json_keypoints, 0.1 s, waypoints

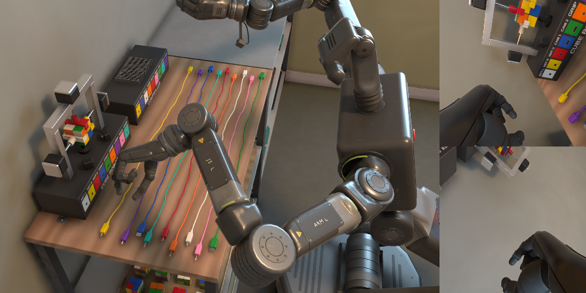R 656 -235 329, 90 -44 9, 42 89 17, 12, tips 15 28 124, 16 65 125, 6 43 74, -10 40 66, -22 39 60. L 617 357 170, 17 61 -77, -98 2 -19, 12, tips 15 -28 124, 16 -65 126, 6 -44 74, -10 -40 66, -21 -39 60. Base. Camera 275 922 930, 16 -69 -70, -97 -23 0
{"right": {"points": [548.7, -182.7, 318.0, 649.5, -249.2, 326.3, 662.7, -220.9, 331.6], "thumb": [14.9, 27.6, 124.1], "index": [15.5, 65.1, 125.0], "middle": [6.4, 43.3, 74.1], "ring": [-9.9, 40.1, 65.8], "little": [-21.5, 39.5, 59.6]}, "left": {"points": [596.9, 283.8, 262.6, 601.2, 357.8, 166.9, 632.3, 357.1, 173.0], "thumb": [15.2, -28.0, 124.5], "index": [15.6, -65.4, 125.5], "middle": [6.4, -43.9, 74.4], "ring": [-10.0, -40.0, 66.2], "little": [-21.4, -39.2, 60.0]}, "base": [0.0, 0.0, 0.000]}

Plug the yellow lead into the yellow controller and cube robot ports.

{"right": {"points": [599.6, -217.8, 249.8, 658.0, -309.3, 196.4, 683.2, -292.5, 204.2], "thumb": [14.8, 27.3, 123.6], "index": [14.9, 65.0, 125.0], "middle": [6.2, 43.2, 74.3], "ring": [-10.2, 40.1, 64.9], "little": [-20.7, 38.8, 59.6]}, "left": {"points": [642.9, 274.5, 217.1, 640.8, 356.0, 127.6, 672.4, 354.9, 131.6], "thumb": [15.3, -28.0, 124.5], "index": [15.5, -65.8, 125.6], "middle": [6.3, -43.1, 73.3], "ring": [-9.2, -40.1, 65.7], "little": [-21.4, -39.3, 59.7]}, "base": [0.2, 0.0, 0.000]}
